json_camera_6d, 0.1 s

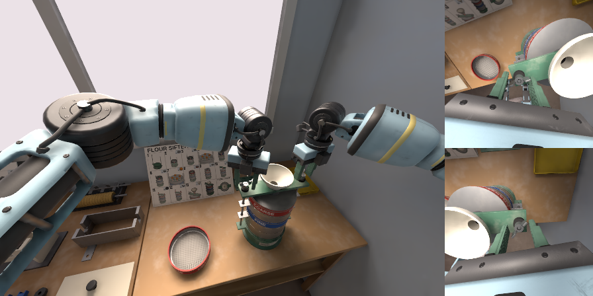R 276 89 533, 0 81 58, 93 -21 30, 42. L 74 113 501, 0 82 57, 95 18 -26, 42. Base. Camera 696, 0 -82 -57
{"right": {"position": [0.276, 0.089, 0.533], "rotation": [-0.366, -0.541, 0.757, 0.931, -0.214, 0.297], "gripper": 0.042}, "left": {"position": [0.074, 0.113, 0.501], "rotation": [0.313, -0.541, 0.781, 0.950, 0.180, -0.256], "gripper": 0.042}, "base": [0.000, 0.000, 0.000]}

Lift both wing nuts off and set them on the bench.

{"right": {"position": [0.276, 0.089, 0.532], "rotation": [-0.365, -0.541, 0.758, 0.931, -0.213, 0.296], "gripper": 0.042}, "left": {"position": [0.074, 0.113, 0.500], "rotation": [0.312, -0.544, 0.779, 0.950, 0.178, -0.256], "gripper": 0.042}, "base": [0.000, 0.000, 0.000]}
